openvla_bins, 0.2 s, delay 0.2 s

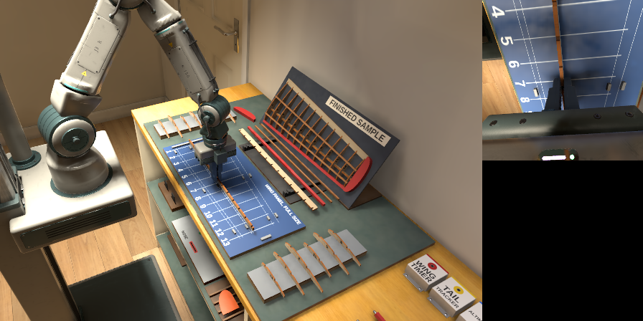R -74 45 1153, -1 79 62, 88 -28 38, 4. Base. Camera 801, 2 -79 -62

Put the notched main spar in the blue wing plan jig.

128 130 130 128 128 128 0 128 128 128
